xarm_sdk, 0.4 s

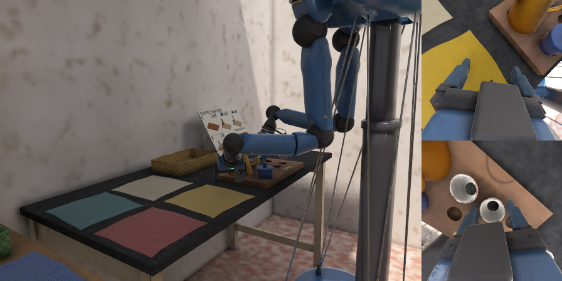R 424 -74 864, 20 22 -96, 74 -67 0, 67. L 363 305 865, 45 -50 -74, -75 -67 0, 94. Base. Camera -350 1354 1255, 59 -78 -18, -80 -60 -3
right.set_servo_cartesian([424.5, -73.9, 864.0, -180.0, -17.2, 47.9])
right.set_gripper_position(605)
left.set_servo_cartesian([363.3, 304.9, 865.4, -179.9, -42.2, -48.3])
left.set_gripper_position(850)
base.move(0.0, 0.0, 0.0)

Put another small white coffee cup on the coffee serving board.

right.set_servo_cartesian([454.2, -86.3, 899.1, -180.0, -17.2, 47.8])
right.set_gripper_position(632)
left.set_servo_cartesian([363.4, 305.0, 865.4, -179.9, -42.2, -48.3])
base.move(-0.1, 0.0, 0.0)
